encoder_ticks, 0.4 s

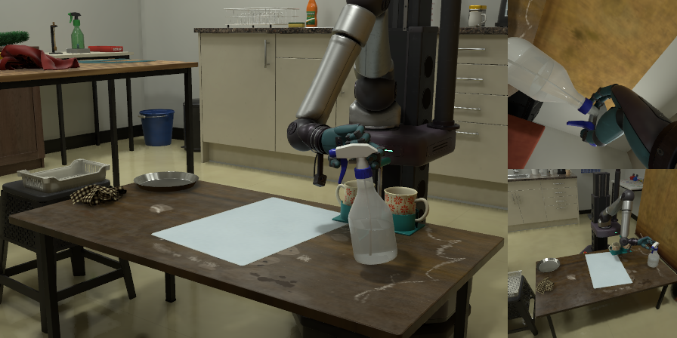R joints -20 47 -21 110 124 91 127, 581 217 657, 88 47 -8, -46 88 12, 53, tips 14 13 124, 24 84 126, 7 77 125, -10 41 57, -22 41 52. Torso joints 329. Base. Camera 1644 780 916, -78 -59 -22, -60 80 0
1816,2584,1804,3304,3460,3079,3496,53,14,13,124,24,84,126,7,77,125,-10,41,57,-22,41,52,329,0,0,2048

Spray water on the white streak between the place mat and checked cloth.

1924,2599,1806,3337,3508,3144,3570,38,16,27,123,23,78,126,6,69,124,-10,44,55,-21,42,51,329,0,0,2048
